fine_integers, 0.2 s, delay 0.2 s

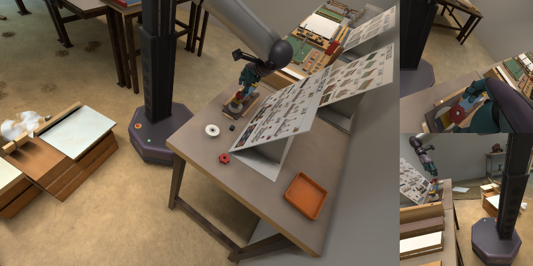R 487 17 958, 0 -1 -100, -71 70 -1, 53, tips 15 13 125, 24 81 126, 6 81 125, -10 40 66, -22 40 59. Base. Camera 794 -558 1412, -39 49 -78, 62 76 17
48719,1660,95828,12137,-28942,148,5333,1526,1294,12469,2408,8121,12564,596,8135,12509,-991,4047,6596,-2163,3954,5914,0,0,0

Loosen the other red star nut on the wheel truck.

48394,2050,95371,8783,-30178,38,5347,1527,1297,12473,2405,8195,12561,594,8144,12586,-996,4048,6541,-2098,3953,5842,-8,11,-1
